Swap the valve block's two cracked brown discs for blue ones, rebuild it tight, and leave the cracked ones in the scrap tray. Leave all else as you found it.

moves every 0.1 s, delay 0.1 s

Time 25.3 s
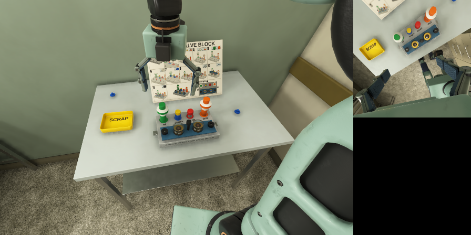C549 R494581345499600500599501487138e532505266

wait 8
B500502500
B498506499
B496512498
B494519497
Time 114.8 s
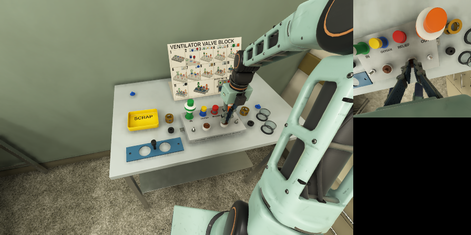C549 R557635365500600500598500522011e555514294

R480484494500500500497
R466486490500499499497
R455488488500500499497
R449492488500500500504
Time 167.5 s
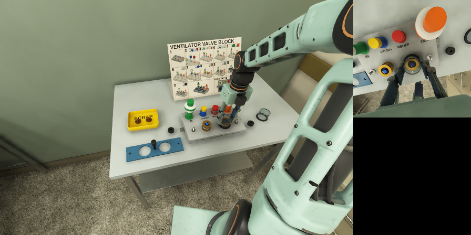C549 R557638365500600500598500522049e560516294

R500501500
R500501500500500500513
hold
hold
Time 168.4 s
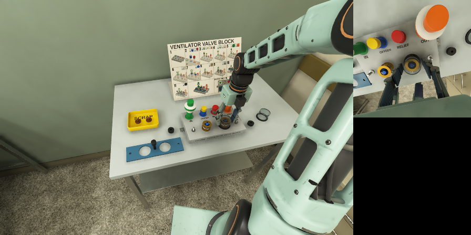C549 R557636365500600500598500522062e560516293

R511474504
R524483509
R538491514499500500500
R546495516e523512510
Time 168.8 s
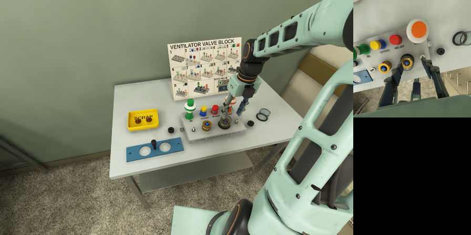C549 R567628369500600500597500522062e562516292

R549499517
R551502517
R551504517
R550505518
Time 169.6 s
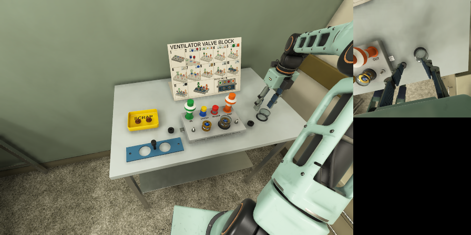C549 R609633384499600499597501523062e582534305

R518514506
R507511503
R501506501
hold
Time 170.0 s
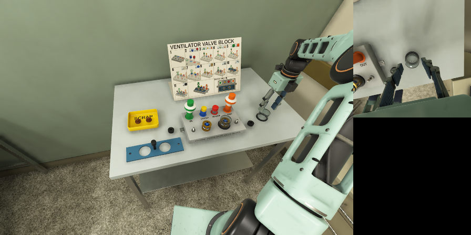C549 R613637385500600499597500523062e585538307

hold
hold
hold
R500507500
R500515500
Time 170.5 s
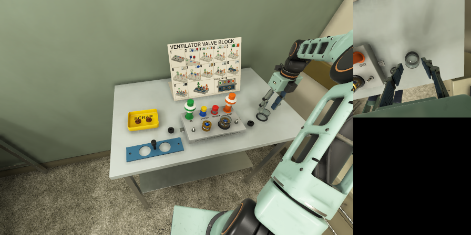C549 R613637385500600500597500523062e585538307

R500521500
R499521500
R499514500
R500506500
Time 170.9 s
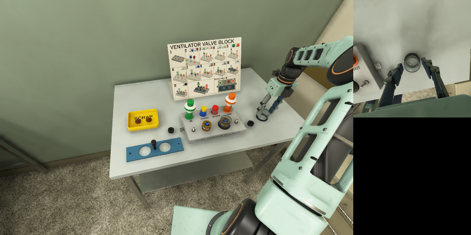C549 R612645385500600499597500523062e586541309

hold
hold
R500500500500500500482
hold
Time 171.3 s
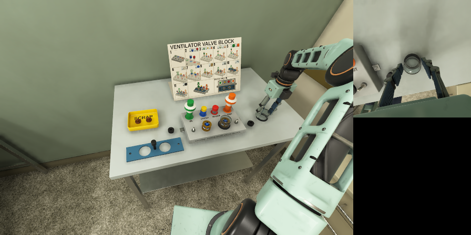C549 R613646385500600500597500523062e586541309

hold
hold
hold
hold
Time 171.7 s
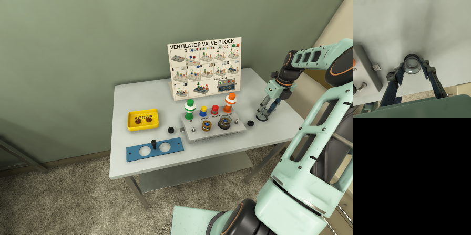C549 R613646385500600500597500523049e586541309

R500499500500500500494
R500496500
R499491500
R493483498
R485475496
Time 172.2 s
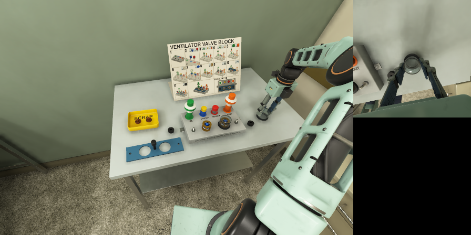C549 R611642385500600500597500523049e585539308

R473471491e487476485
R462472488500500500500
R455475486
R452479485
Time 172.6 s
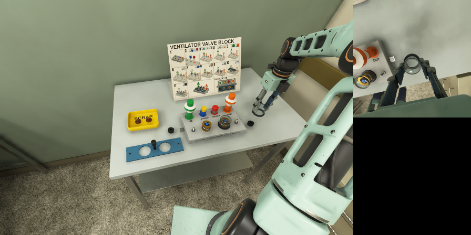C549 R596631380501600501597499522049e577527301

R451482485
R450484484
R449487484
R449489484
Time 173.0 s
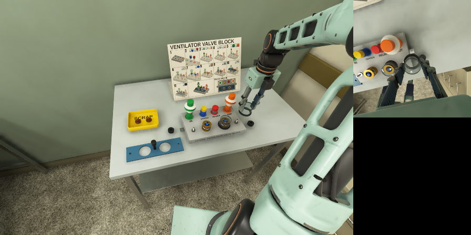C549 R575624373501600501597499522049e565517293

R449491485
R449492484
R449496484
R449500484
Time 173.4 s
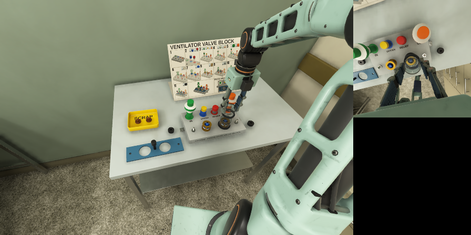C549 R553621366501600500598499522049e555512287

R453505486
R461510488
R475515492
R486517495e503503506
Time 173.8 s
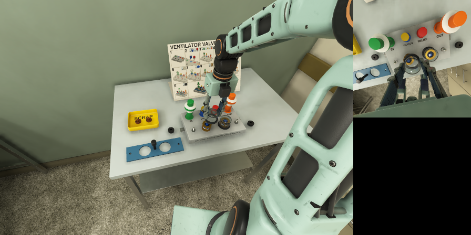C549 R536626360501600500598499522049e550510286

R495513499
R499507500
hold
hold
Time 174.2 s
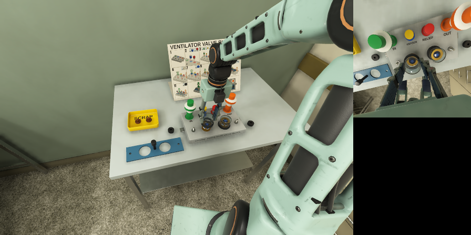C549 R535629360500600500598500522049e551511288

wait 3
R501501500
R501503500
R501505500
R500505500
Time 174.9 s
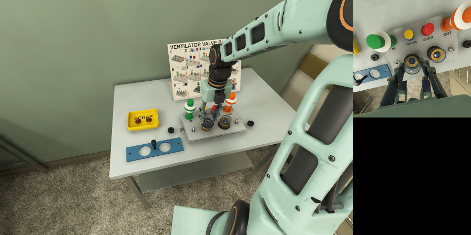C549 R535630360500600500598500522049e551512289

R500504500
R500503500
hold
hold
R500500500
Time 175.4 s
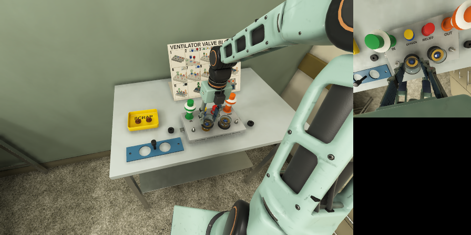C549 R535630360500600500597500522049e552512289

R500498499
R500497499
hold
R500501500
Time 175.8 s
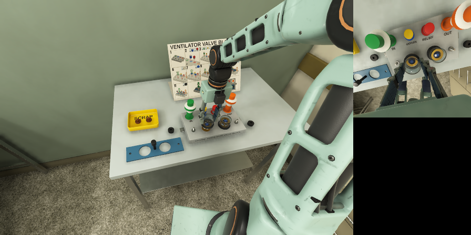C549 R535629360500600500598500522049e551511288

R500503500
R500504500
hold
R500503500
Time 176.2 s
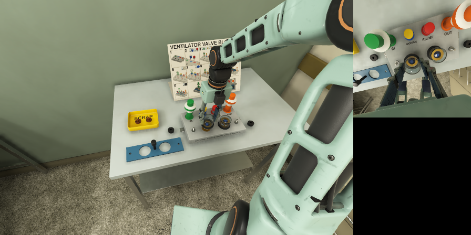C549 R535630360500600500598500522049e551512289

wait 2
R500500500
R500498500
R500497500
hold
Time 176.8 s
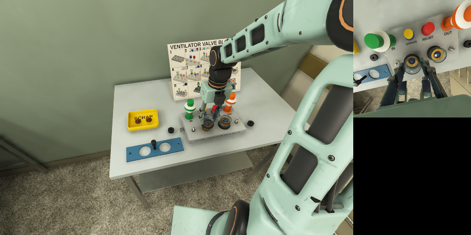C549 R535630360500600500598500522049e551511288

R500501500
R500503500
R500504500
hold
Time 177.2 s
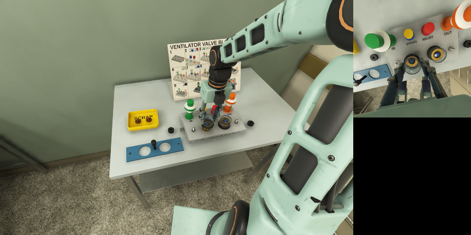C549 R535630360500600500598500522049e551512289

R500503500
hold
hold
R500500500
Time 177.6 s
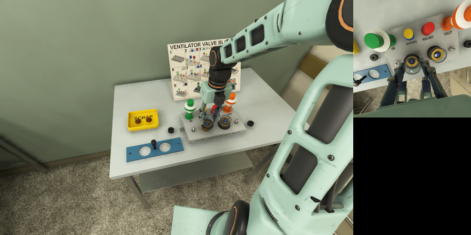C549 R535630360500600500598500522049e551512289

R501498500
R501497500
hold
R500501500
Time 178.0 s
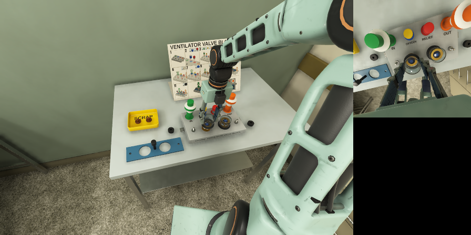C549 R536630359500600500598500522049e551511288

R500503500
R500503500
R500503500
hold
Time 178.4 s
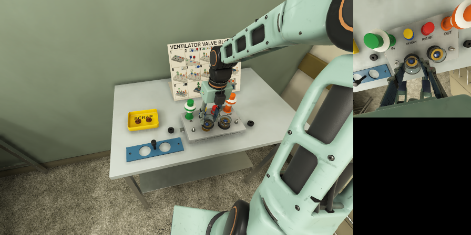C549 R536630360500600500597500522049e551512289

hold
R500500500
R499498500
R498497500
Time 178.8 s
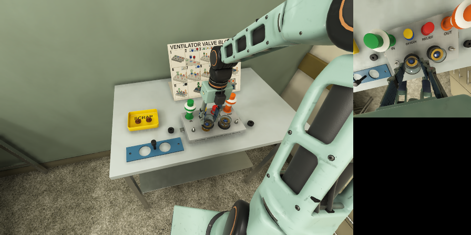C549 R535630359500600500598500522049e551511288

hold
R500501500
R500503500
R500504500
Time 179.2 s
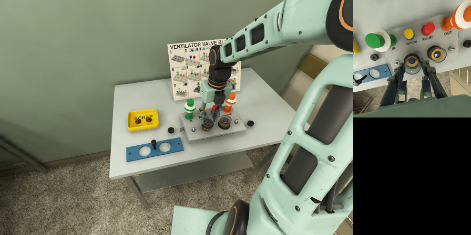C549 R535630359500600500598500522049e551511288

R500503500
hold
hold
R500500500
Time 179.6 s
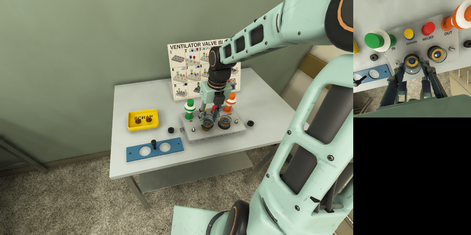C549 R535630360500600500597500522049e551511289

R500498500
R501497501
hold
R501501501
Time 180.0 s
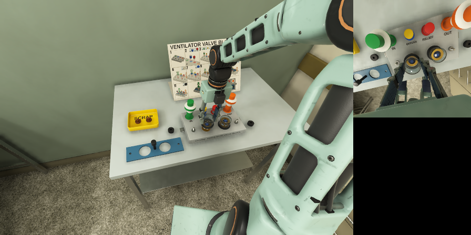C549 R535630360500600500598500522049e551511288

R500503500
R500503500
R500502500
R500502500
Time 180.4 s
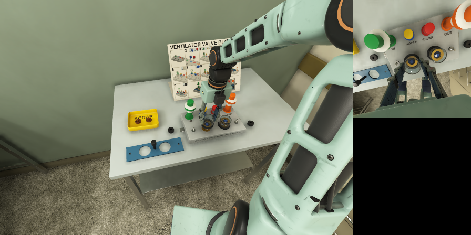C549 R535630360500600500597500522049e551512289

hold
hold
R500500500498500499500
R500497499497500499500
hold
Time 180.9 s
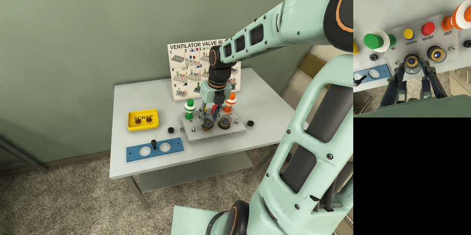C549 R535630359501600498597500522049e551512289

R500498500
R500501500
R500503500
R500504499
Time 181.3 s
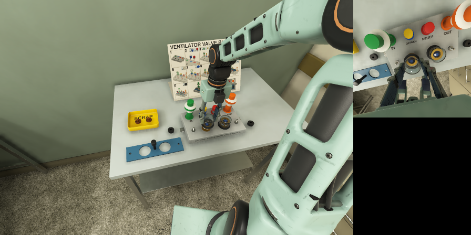C549 R535630360501600497597500522049e551512290

R500503500
hold
hold
R500500500
R500498501
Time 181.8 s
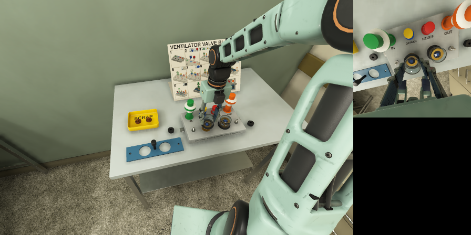C549 R535630359501600498598500522049e551512290

R499497501
R499498502
R499501501
R500503500
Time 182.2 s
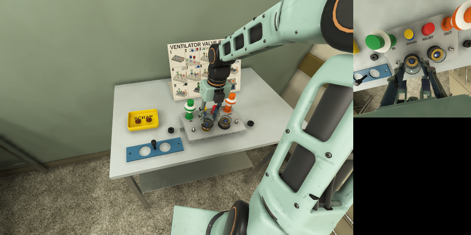C549 R535630360501600497597500522049e551512290

R500504500
hold
R500501500
hold
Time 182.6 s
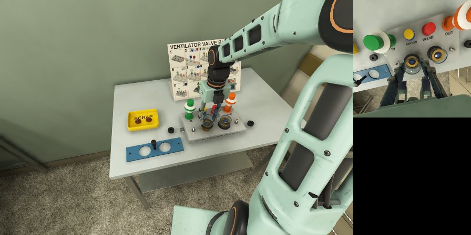C549 R535631360501600498598500522049e552513291

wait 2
R500505500
R500511500
R500515499
R501515499
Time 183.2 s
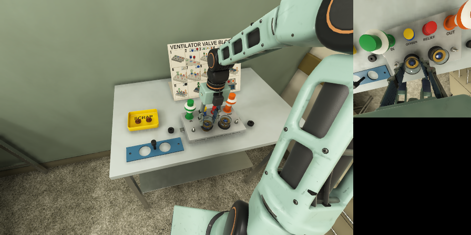C549 R535635360501600497598500522049e552514293

R500510499
R500505499
hold
R500501500500500500513
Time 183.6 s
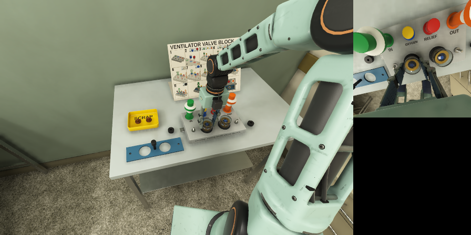C549 R535638360501600498598500522049e552514294

hold
hold
hold
hold
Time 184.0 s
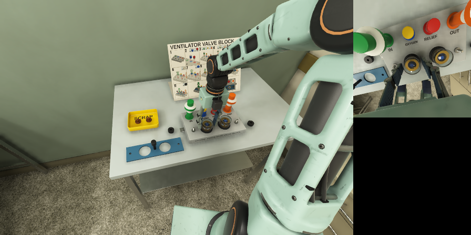C549 R535638360501600498598500522062e552514294

hold
R500495500
R500489500
R500482500
R498478499500500500472
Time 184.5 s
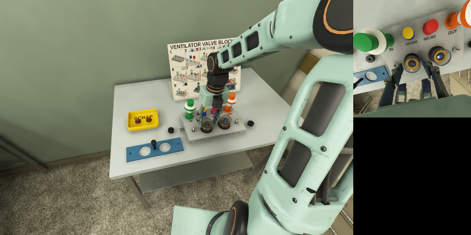C549 R535634360501600498598500522062e552513292

R488479495
R475482490
R461488485
R452492481
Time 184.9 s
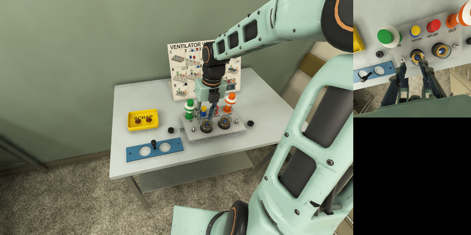C549 R525626356501600498598500522034e547510286

R449496480500500500500
R448498480
R448501479501500501500
R448502479e490500501
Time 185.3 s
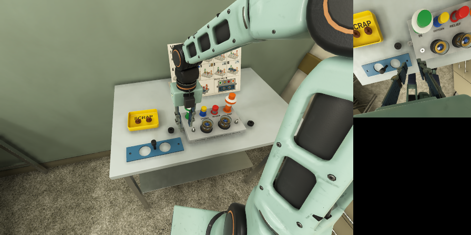C549 R503625347501600499598499522034e540508283

R449504479
R450507481
R455510483
R465512487501500501500
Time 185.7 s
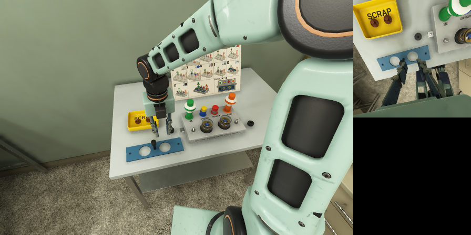C549 R482628338501600499598499522034e535510287

R480513492
R493512496
R499507500
hold
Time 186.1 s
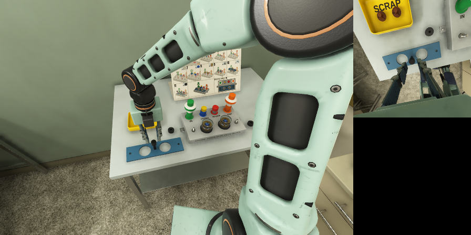C549 R477632336500600500598500522034e532512291

hold
hold
hold
R500505500
R499511500
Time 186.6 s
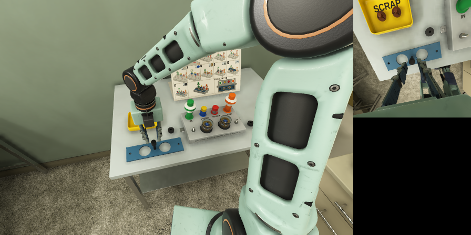C549 R477634336500600500598500522034e532512291

R499516501
R500516500
R500511500
R500505500
